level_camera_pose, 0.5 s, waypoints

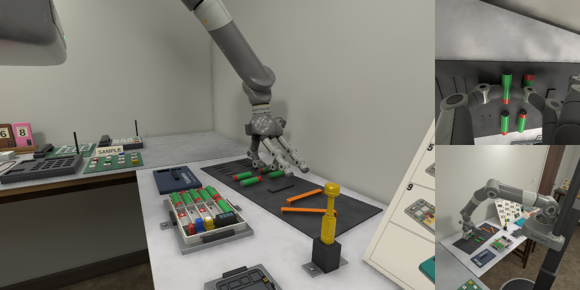R 151 254 695, 9 99 -14, 50 -17 -85, 11, tips 0 -20 158, 30 121 160, 0 14 160, -30 120 160. Camera 270, -1 24 97, 100 3 0
R538564424509599486550483415011t500500500i500500500m500500500r500500500

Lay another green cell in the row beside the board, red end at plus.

R537557423509599486553483417000t500503499i500490507m500495499r500490507
